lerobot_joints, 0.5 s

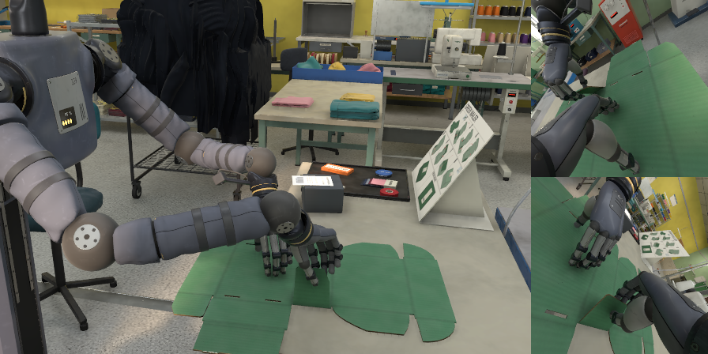R joints 48 17 -36 64 66 -64 -65, 668 -90 55, 29 4 -96, 20 97 11, 17, tips 15 31 124, 21 62 126, 4 62 125, -12 63 122, -28 65 109. L joints 40 21 -49 86 57 -65 -25, 543 23 16, 1 -2 -100, -40 92 -2, 96, tips 15 12 123, 21 -105 124, 4 -106 125, -13 -107 122, -28 -104 102. Torso joints 701. Base. Camera 712 -1015 591, -15 93 -34, 99 17 2
{"right_j1.pos": 47.7, "right_j2.pos": 17.0, "right_j3.pos": -35.5, "right_j4.pos": 64.4, "right_j5.pos": 66.3, "right_j6.pos": -64.0, "right_j7.pos": -65.5, "right_grip.pos": 17, "right_thumb_x.pos": 14.9, "right_thumb_y.pos": 30.5, "right_thumb_z.pos": 124.4, "right_index_x.pos": 20.8, "right_index_y.pos": 62.2, "right_index_z.pos": 125.8, "right_middle_x.pos": 4.1, "right_middle_y.pos": 62.2, "right_middle_z.pos": 125.3, "right_ring_x.pos": -12.4, "right_ring_y.pos": 62.7, "right_ring_z.pos": 121.8, "right_little_x.pos": -27.8, "right_little_y.pos": 64.7, "right_little_z.pos": 109.2, "left_j1.pos": 39.9, "left_j2.pos": 20.9, "left_j3.pos": -48.5, "left_j4.pos": 86.3, "left_j5.pos": 57.4, "left_j6.pos": -64.9, "left_j7.pos": -25.3, "left_grip.pos": 100, "left_thumb_x.pos": 15.2, "left_thumb_y.pos": 12.4, "left_thumb_z.pos": 123.0, "left_index_x.pos": 20.9, "left_index_y.pos": -105.4, "left_index_z.pos": 124.0, "left_middle_x.pos": 4.0, "left_middle_y.pos": -105.8, "left_middle_z.pos": 125.3, "left_ring_x.pos": -12.5, "left_ring_y.pos": -106.9, "left_ring_z.pos": 121.6, "left_little_x.pos": -28.1, "left_little_y.pos": -104.4, "left_little_z.pos": 102.2, "t1.pos": 700.7, "forward.pos": 0.0, "left.pos": 0.0, "turn_left.pos": 0.0}

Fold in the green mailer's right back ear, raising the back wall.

{"right_j1.pos": 50.6, "right_j2.pos": 17.3, "right_j3.pos": -34.8, "right_j4.pos": 56.7, "right_j5.pos": 69.4, "right_j6.pos": -68.6, "right_j7.pos": -68.2, "right_grip.pos": 3, "right_thumb_x.pos": 14.5, "right_thumb_y.pos": 33.5, "right_thumb_z.pos": 124.6, "right_index_x.pos": 20.7, "right_index_y.pos": 60.5, "right_index_z.pos": 125.9, "right_middle_x.pos": 4.1, "right_middle_y.pos": 60.3, "right_middle_z.pos": 125.1, "right_ring_x.pos": -12.4, "right_ring_y.pos": 60.7, "right_ring_z.pos": 121.8, "right_little_x.pos": -27.8, "right_little_y.pos": 62.7, "right_little_z.pos": 109.2, "left_j1.pos": 40.4, "left_j2.pos": 20.0, "left_j3.pos": -49.4, "left_j4.pos": 84.5, "left_j5.pos": 56.9, "left_j6.pos": -65.9, "left_j7.pos": -25.0, "left_grip.pos": 100, "left_thumb_x.pos": 15.1, "left_thumb_y.pos": 12.0, "left_thumb_z.pos": 123.1, "left_index_x.pos": 21.1, "left_index_y.pos": -105.7, "left_index_z.pos": 124.2, "left_middle_x.pos": 4.1, "left_middle_y.pos": -111.9, "left_middle_z.pos": 125.3, "left_ring_x.pos": -12.5, "left_ring_y.pos": -106.9, "left_ring_z.pos": 121.6, "left_little_x.pos": -28.1, "left_little_y.pos": -104.4, "left_little_z.pos": 102.2, "t1.pos": 700.2, "forward.pos": 0.0, "left.pos": 0.0, "turn_left.pos": 0.0}
